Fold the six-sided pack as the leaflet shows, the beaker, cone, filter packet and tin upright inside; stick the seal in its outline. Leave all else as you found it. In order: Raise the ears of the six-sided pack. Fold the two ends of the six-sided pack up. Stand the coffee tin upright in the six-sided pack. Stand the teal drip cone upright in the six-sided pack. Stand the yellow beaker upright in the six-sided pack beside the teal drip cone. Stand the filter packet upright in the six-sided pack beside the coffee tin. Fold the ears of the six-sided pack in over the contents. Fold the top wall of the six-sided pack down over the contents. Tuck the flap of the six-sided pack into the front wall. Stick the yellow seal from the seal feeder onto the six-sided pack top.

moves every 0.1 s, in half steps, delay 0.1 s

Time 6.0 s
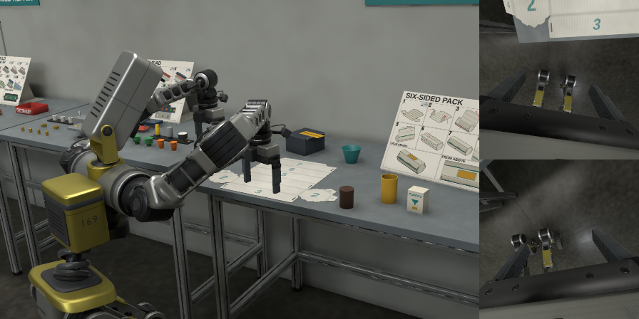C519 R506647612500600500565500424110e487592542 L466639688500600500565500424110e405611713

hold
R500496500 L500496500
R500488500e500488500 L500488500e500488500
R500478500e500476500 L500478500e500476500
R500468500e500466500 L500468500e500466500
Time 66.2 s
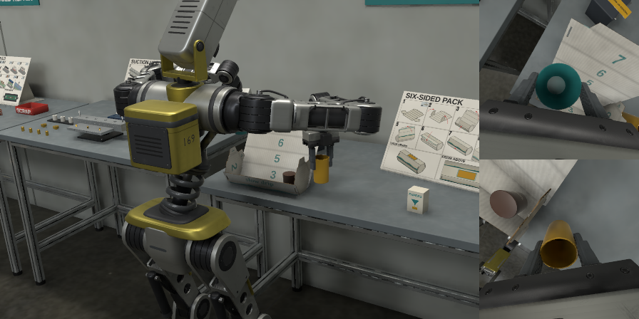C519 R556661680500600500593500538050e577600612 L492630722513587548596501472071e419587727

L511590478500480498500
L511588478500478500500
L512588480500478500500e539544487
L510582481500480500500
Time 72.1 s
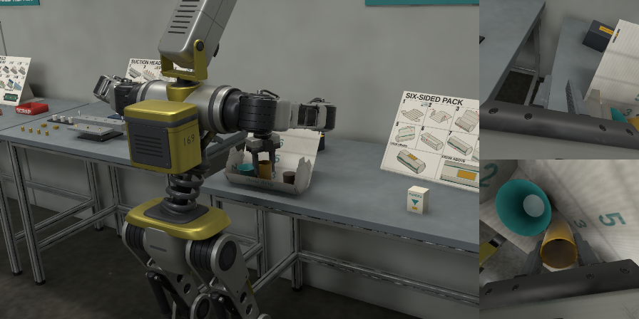C519 R510672704500600500589500546050e553608647 L468652742546550573584500446026e380594719

hold
hold
R502492498
R509454493
R522416485e532452486
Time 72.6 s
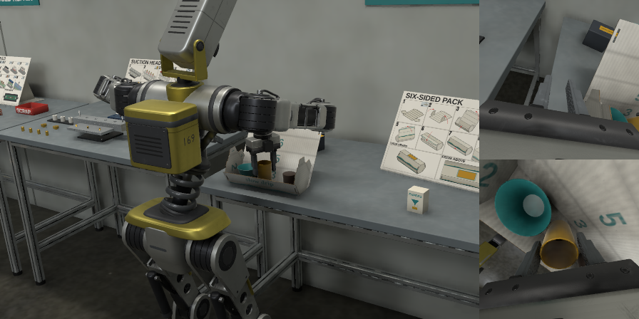C519 R510671704500600500589500546060e553608647 L468652742546551573584500446026e380594719

R544410468
R563428454500500500514
R577446444
R587460438
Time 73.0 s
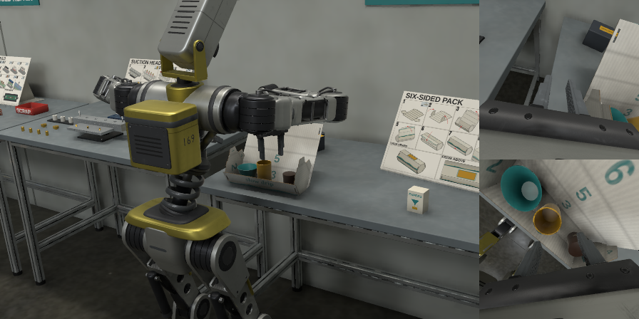C519 R518654698500600501589500546074e562599640 L468652742547551573584500446026e380594719

R591470438500506500500
R591478442502514500500
R594488444504524499500
R594496445506532499500e536490401
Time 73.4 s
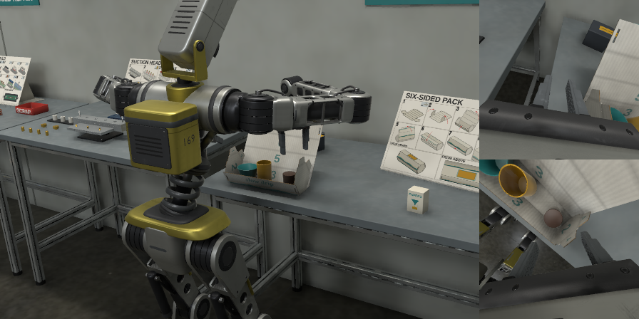C519 R538647685500600502591499542074e574596622 L468652742547550573584500446026e380594719

R596504447508538499500e526490404
R596506449508538499500
R596508449508538499500
R599508451508538499500
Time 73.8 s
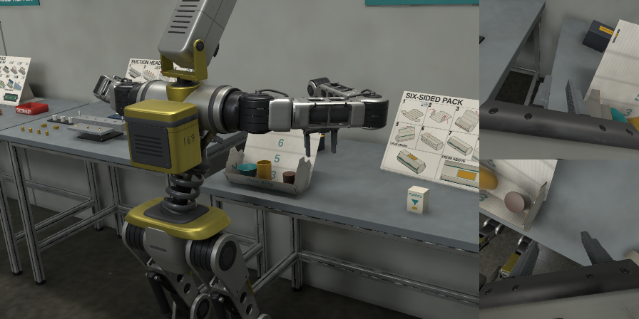C519 R558647673502600507599497517074e580594601 L468652742547550573584500446026e380593719

R598508449508538499500
R598508449508538499500
R596508449508538499500
R596508449508538497500
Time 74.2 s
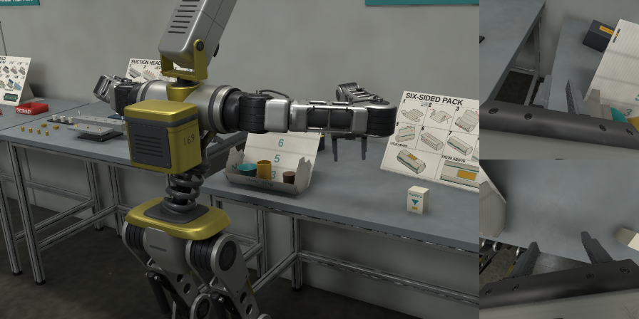C519 R579649662505599512599497488074e580594583 L468652742547551573584500446026e380594719

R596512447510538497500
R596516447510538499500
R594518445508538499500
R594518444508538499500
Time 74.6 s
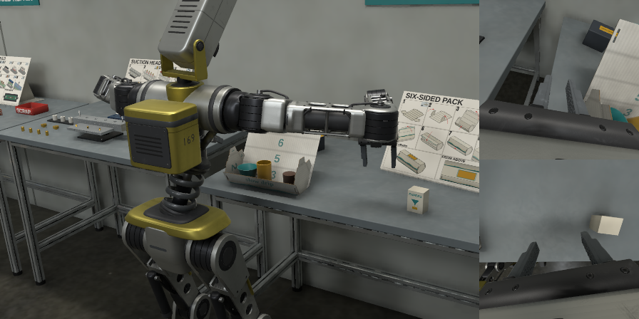C519 R600652651510598517592497460074e578593572 L468652742547550573584500446026e380594719

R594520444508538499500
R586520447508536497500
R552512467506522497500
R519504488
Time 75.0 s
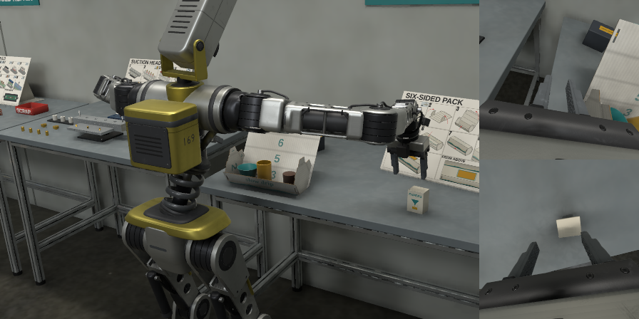C519 R620656639516597519577500436074e576593566 L468652742546551573584500446026e380594719

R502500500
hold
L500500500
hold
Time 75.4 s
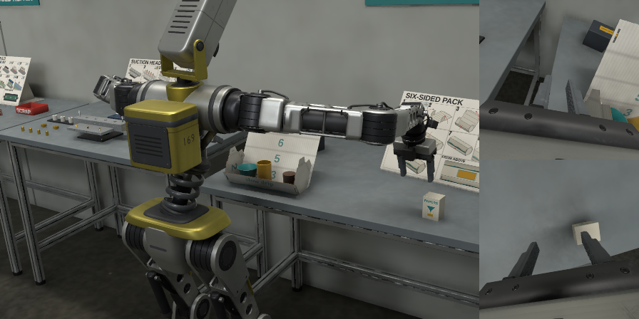C519 R622656637517597519575500434074e576593565 L468652742546551573584500446026e380594719

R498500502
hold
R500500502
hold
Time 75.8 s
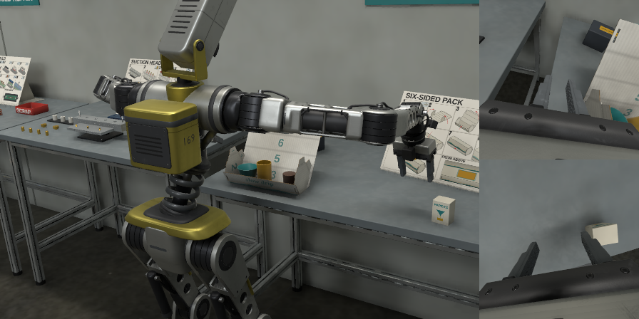C519 R622656638517597519575500434074e576593566 L468652742546551573584500446026e380594719

hold
hold
R523500461
R546500421
R558500402
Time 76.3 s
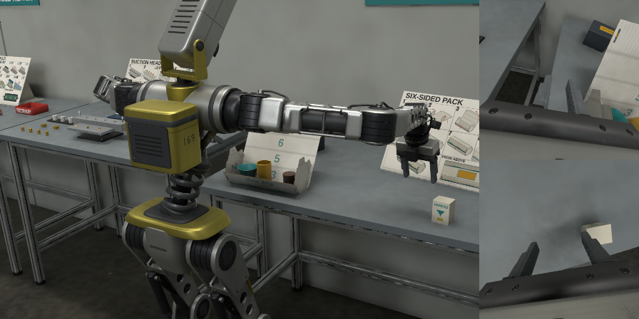C519 R625656632517597519575500434074e575592564 L468652742546551573584500446026e380594719

R553500410
R533500443
R512500480
R502500498
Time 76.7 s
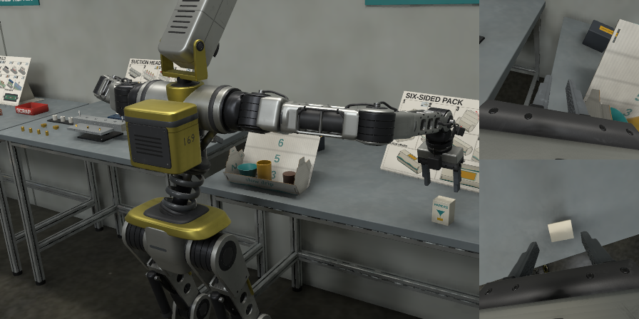C519 R634656617517597520575500434074e573590558 L468652742546550573584500446026e380594719

hold
hold
hold
R507536505
R511572509
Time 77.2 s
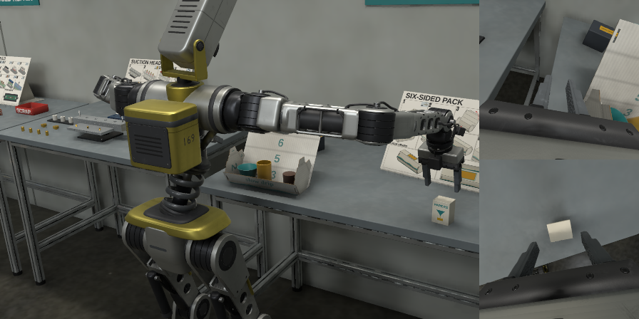C519 R635657617517596520575500434074e573590558 L468652742546550573584500446026e380594719

R513578510
R511562509500498500500
R507542507e509510523
R504528503
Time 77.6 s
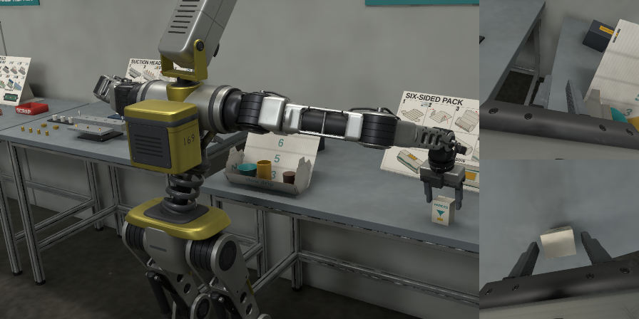C519 R637672619516597519576500435074e575595564 L468652742546551573584500446026e380594719

R504514503
R502508500
R500502502
hold
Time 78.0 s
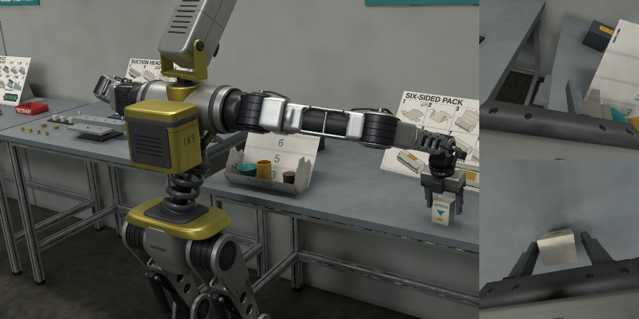C519 R638675620517597520576500434074e576596567 L468652742546551573584500446026e380594719

R500500500500500500469
hold
hold
hold
hold
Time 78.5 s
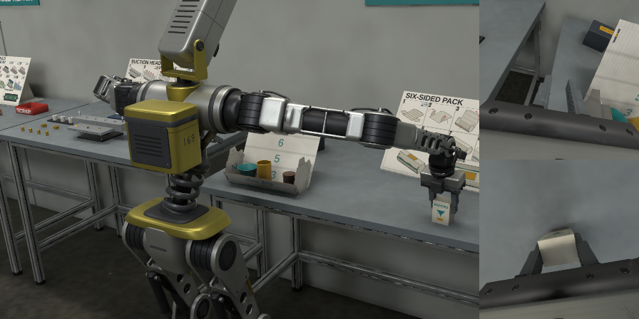C519 R638675620517597520576500435049e576596567 L468652742546551573584500446026e380594719

R500500500500500500492
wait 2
R493478507
R484436518
R468414534
R450424553
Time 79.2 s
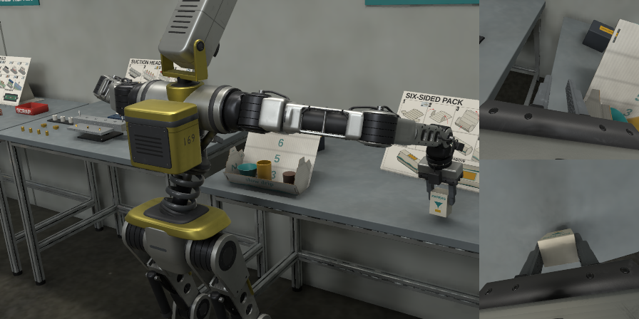C519 R635666622517597520576500434049e575594565 L468652742546551573584500446026e380594719

R438440569
R433450575
R429456576
R427460574
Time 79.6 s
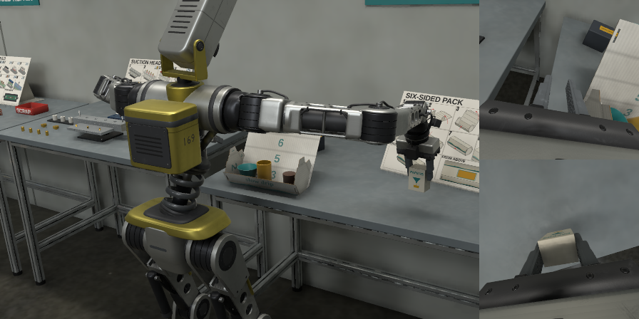C519 R622654637517597520575500434049e575592564 L468652742546551573584500446026e380594719

R422464571
R418468569e513496535
R414474566e511496537
R411478562e512498543
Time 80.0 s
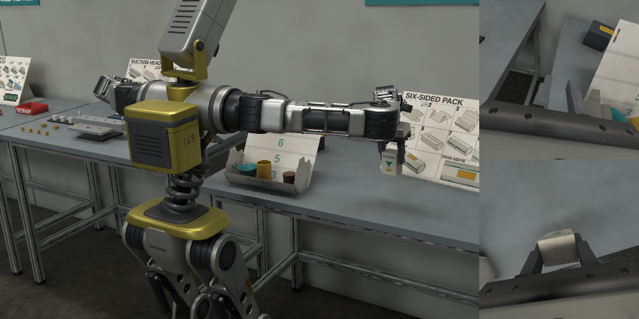C519 R605646652517597520575500434049e578592570 L468652742546551573584500446026e380594719

R415482557500506500500
R424482552500520500500
R429484545500530502500
R435486543500536502500
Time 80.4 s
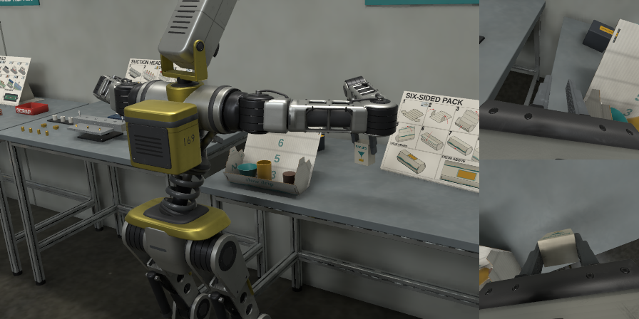C519 R587642664519597518569500427049e580592581 L468652742546551573584500446026e380594719

R435486543500538500500
R437486542500538500500
R435486541500538500500
R435486541500540500500e490490582
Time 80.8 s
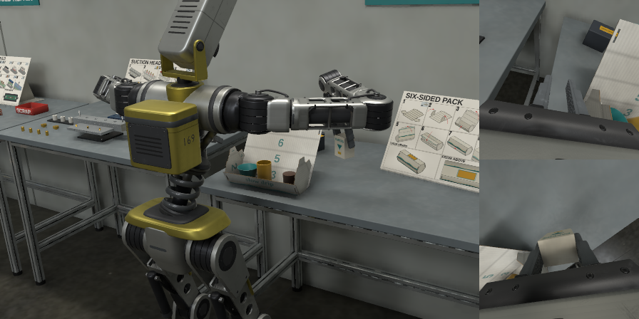C519 R573639673523597512546500411049e581593596 L468652742546551573584500446026e380594719

R435484543500540500500
R437484542500538502500
R435488541500538502500
R432494539500538500500e472484578
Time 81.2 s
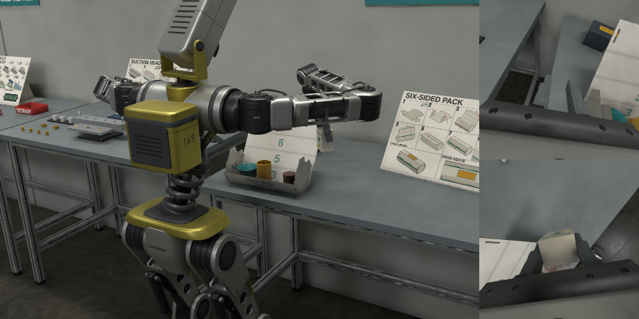C519 R559636682525597505519500402049e578591613 L468652742546551573584500446026e380594719

R430502537500538500500e469472573
R430508533502540500500e465470569 Le502496502
R431518529502540500500e464488561
R433528525500538500500
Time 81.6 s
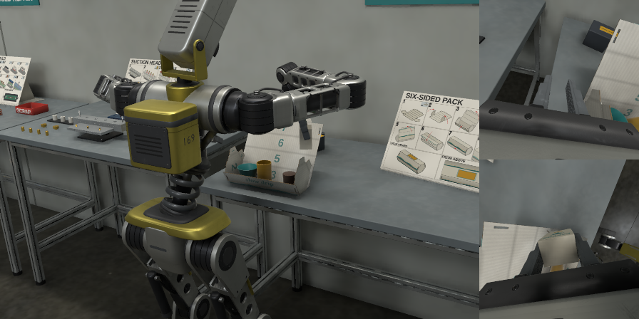C519 R544637690526597497489500401049e571587630 L468652742546550573584500446026e380593719

R432536523500538500500
R434542519500538500500
R436544516500538500500
R436544516502538502500
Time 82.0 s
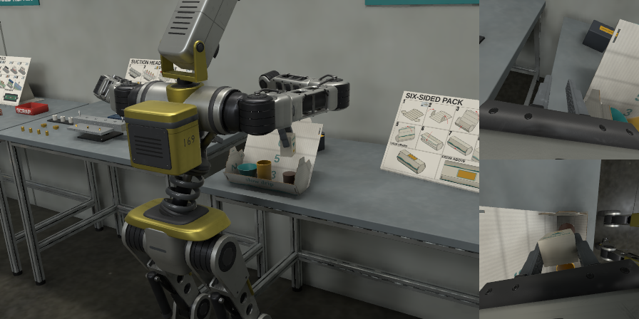C519 R530645695524596489462499408049e562590642 L468652742546551573584500446026e380593719

R449534515502530502500
R475516507500514500500
hold
hold
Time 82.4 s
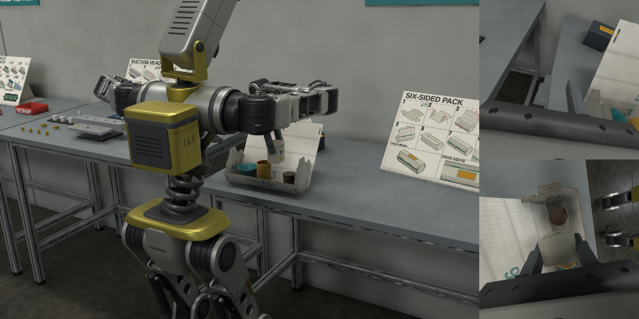C519 R521650697522597486446500416049e555595649 L468652742546551573584500446026e380593719

hold
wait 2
R502500500
hold
hold
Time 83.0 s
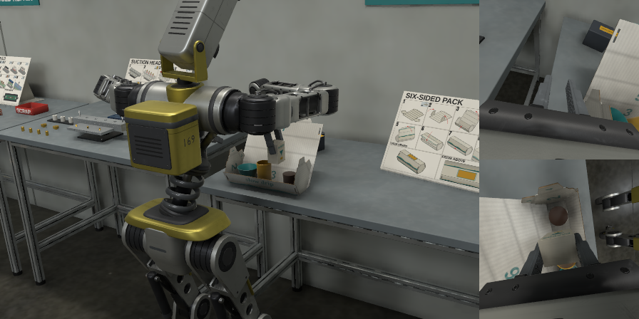C519 R522650697522597486447500415049e555595648 L468652742546551573584500446026e380593719

hold
R500544498500502500500
R500586498e496538497
R500598500e490542499
R500582502e490536499
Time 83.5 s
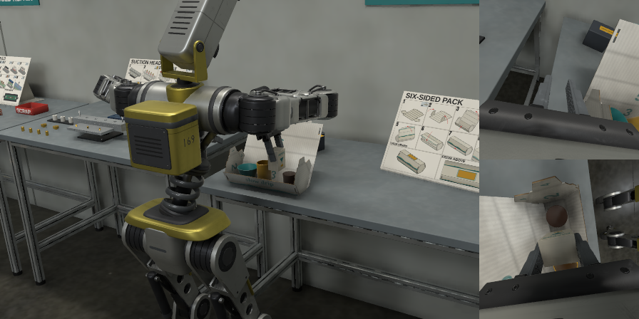C519 R522660697522597485446499416049e554600648 L468652742546551573584500446026e380593719

R500560500
R500538500
R500520500
R500510500
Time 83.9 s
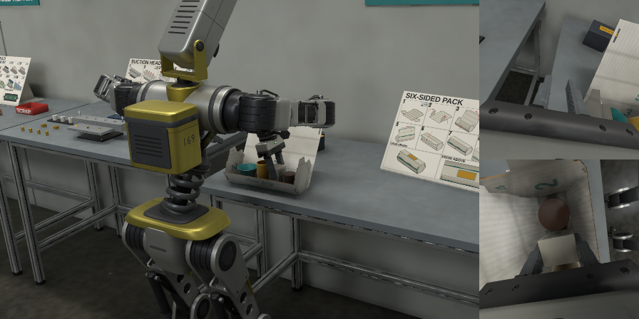C519 R522673697522597486446500416049e552606648 L468652742546551573584500446026e380593719

hold
R500500500500500500514
R500500500500500500511
hold
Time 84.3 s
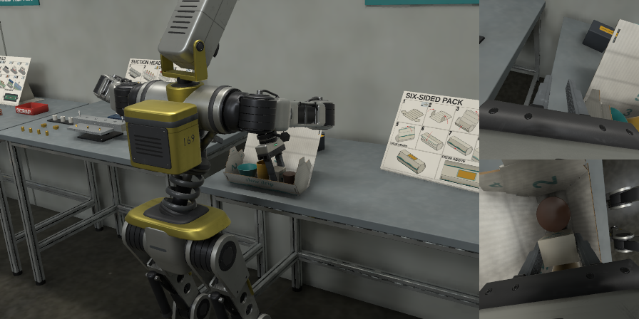C519 R522675697522597486446500416063e552607648 L468652742546551573584500446026e380593719

hold
R500492500
R504458499500498500500
R508422499502496498500
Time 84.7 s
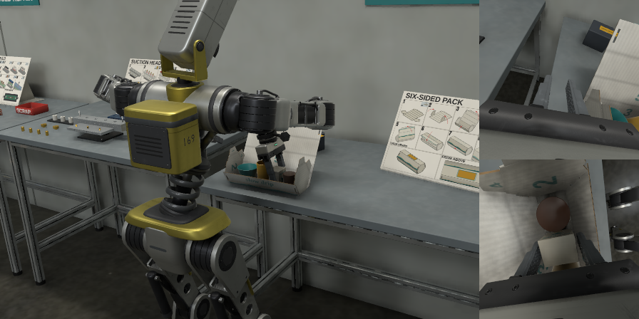C519 R522674697522597486446500416060e552607648 L468652742546551573584500446026e380593719

R514424498503484492500
R518444498502474484500
R522458497502468482500e506462501
R524460497504468481500e510462497
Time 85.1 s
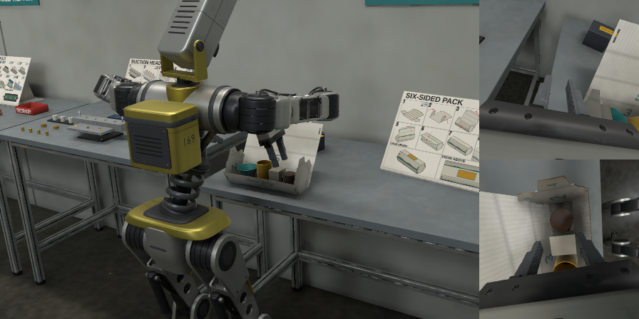C519 R525660697529595490456504410060e555599647 L468652742546550573584500446026e380593719

R528464496504468481500e513464492
R533468494504468481500
R537472493504468481500
R539476489504468481466
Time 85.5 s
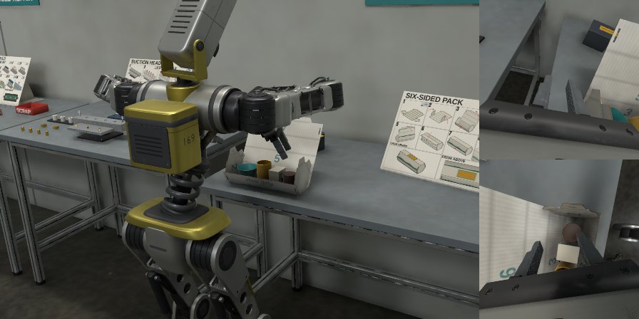C519 R530652696543590502480512403060e558591645 L468652742546551573584500446026e380593719

R539482487504468481500
R541488487504468481500
R541492487504468481500
R541494487504466481500
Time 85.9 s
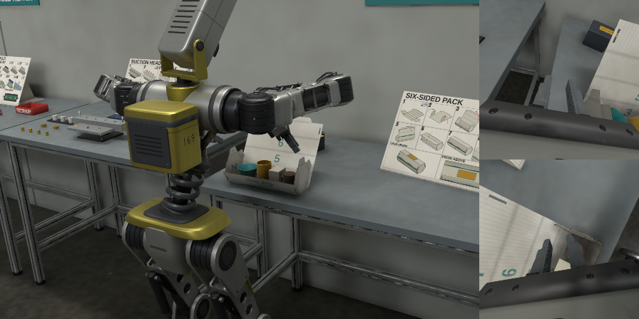C519 R539648693553583516506516401026e564587639 L468652742547550573584500446026e380593719

R540494485504466481500e525480460
R538496485504468481500
R538498485506468481500
R538500483506468481500
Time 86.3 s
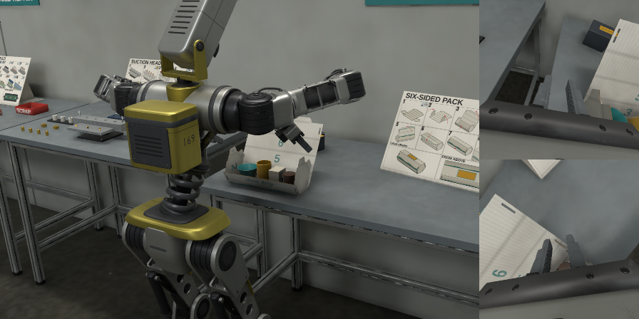C519 R548646690558575533532516407026e570583630 L468652742547551573584500446026e380593719

R538502483504468481500
R536504483504468481500
R534506483504468481500
R534508483504468481500
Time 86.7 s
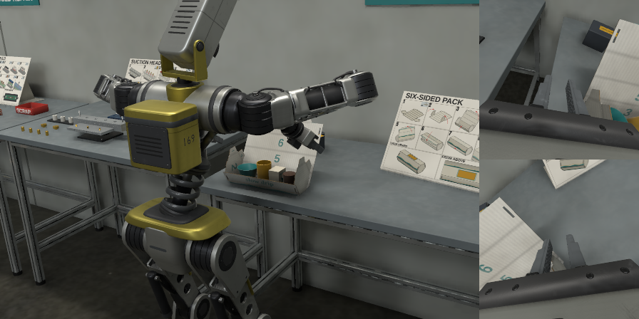C519 R556647686558565549556512418026e576582618 L468652742547550573584500446026e380593719

R532512484504468483500e522528419
R528514482506468483500e519544411
R526520481506468481500e510544408
R520522483504470481500e504532425
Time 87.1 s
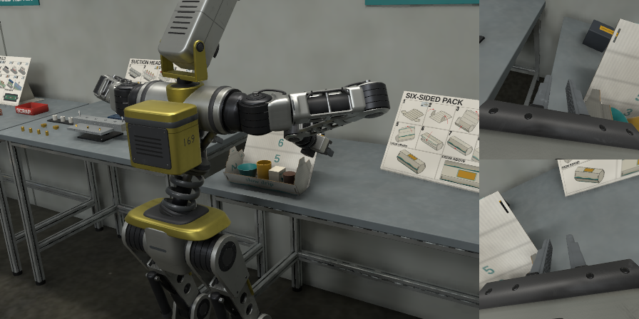C519 R563649683552556565575506434026e580588601 L468652742547551573584500446026e380593719

R513516488502482488500
hold
R500500500500498500500
hold
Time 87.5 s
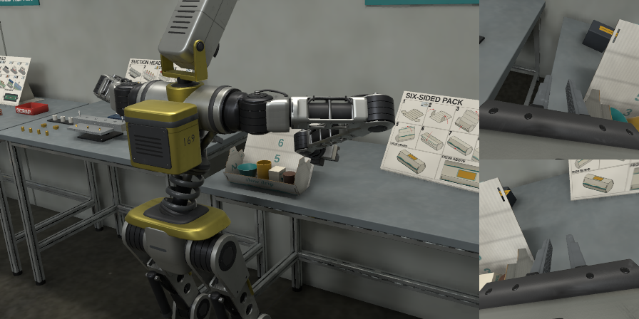C519 R565652680547550573584500446026e581592591 L468652742547550573584500446026e380593719

hold
R489512522 L524512499
R479522543 L546524498
R470526550 L558526493
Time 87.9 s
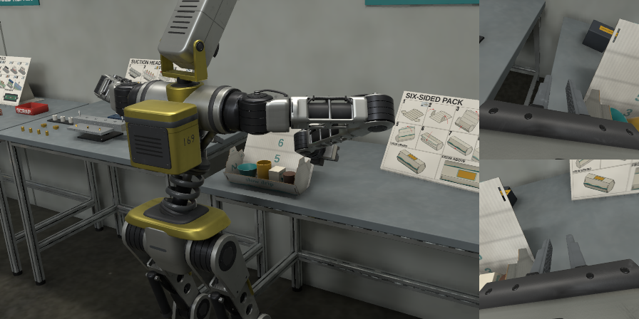C519 R564653682547550573584500446026e581592593 L470653742546550573584500446026e382594720

R465518545 L555518485
R458510536e488512564 L550508477e564516514
R457504528e487508556 L545504476e558506513
R466504519e487508542 L533502478
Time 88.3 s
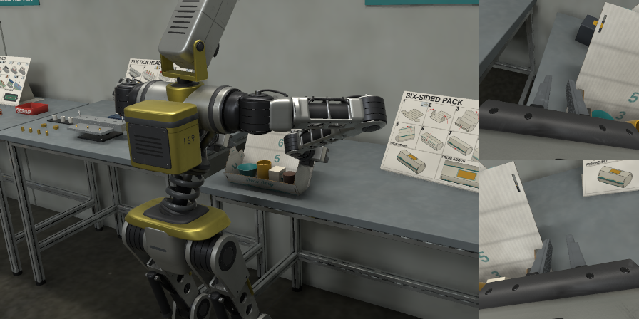C519 R557657691547550573584500446026e579596608 L482657739546550573584500446026e396598724

R474504514 L524504481
R475506509 L520508481
R475510509 L518510482
R477512507 L516512482
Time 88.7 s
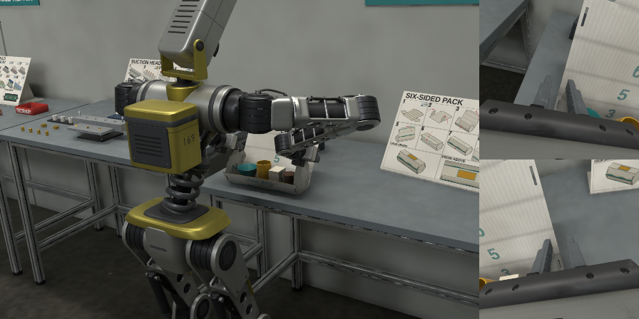C519 R551658695547550573584500446026e576598615 L488658735546550573585500447026e404600726

R478514505 L514514484
R484514502 L510514487
R488514502 L505514491
R498518496 L496516497
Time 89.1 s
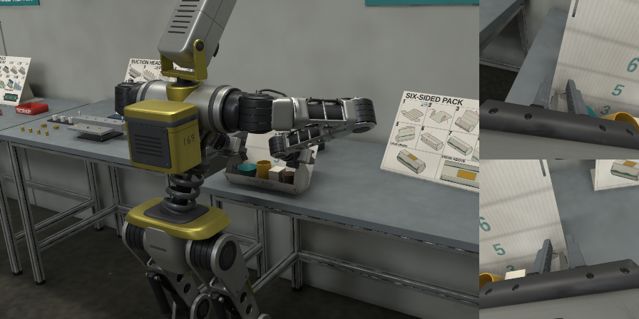C519 R547660696547550573584500446026e575601619 L490660732546550573585500447026e409602726

R507520491 L488518502
R509516489 L486516504
L492510501500500502500
L496506501
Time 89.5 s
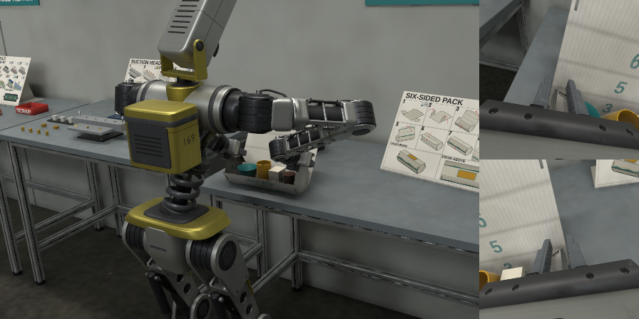C519 R547662695547550573584500446026e575602618 L489662732547550573584499446026e408603725

hold
hold
R489464479e505478495 L488466481e492482503
R475432459500500500493e511466489 L475432459500500500493e486470504
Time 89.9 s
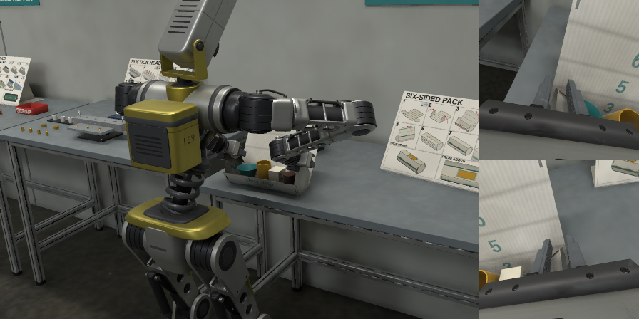C519 R547662695546550573584500446026e575602618 L489662732547550573584500446026e408604725

R457438435502500498500e507484489 L459438435504500499500e488486502
R449476420502500498500e499514496 L447476420e500512498
R457524429502500498500e491540505 L455524429502500500500
R470562452e484568500 L470562452502500498500
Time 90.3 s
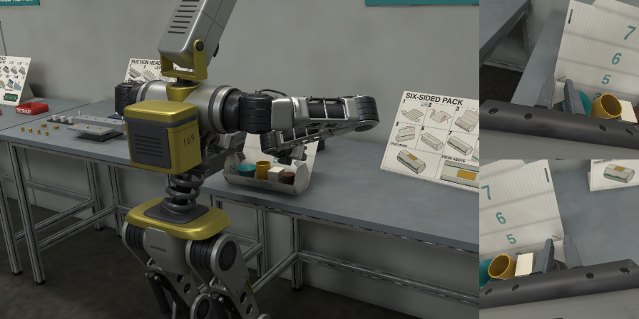C519 R539652682547549574584500447019e576599616 L481652719547549573584501446019e406601725

R492582487502502498500e485570492 L492580487e504562483
R510582515e485550496 L510580517502500500500e494556483
R518560528502500500500e490524503 L516562528502500500500
R516534526 L516536526
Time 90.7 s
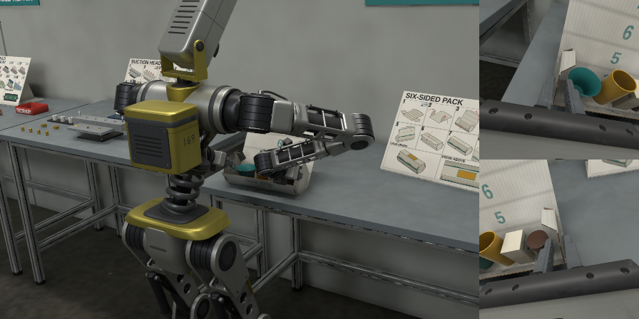C519 R537667678548548574584500446019e573612616 L479667715547548574584500446019e407613723

R510514515 L510516515
hold
hold
R500500500500500500481 L500498500500500500481
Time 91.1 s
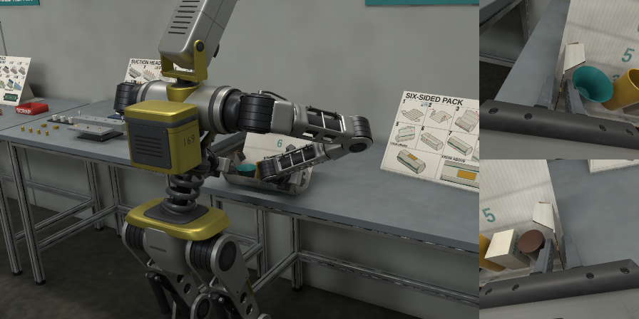C519 R539672682548547574584500446019e572613616 L481672719547547574584500446019e407615722

hold
L500500500
hold
hold
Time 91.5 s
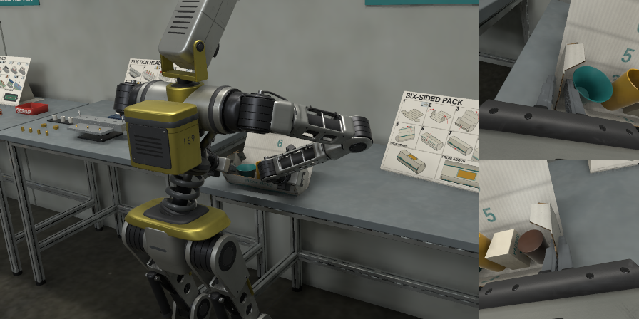C519 R539672682548547574584500446002e572613616 L481671719547547574584500446019e407615722

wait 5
L500502500
hold
hold
R500500500500500500521
hold
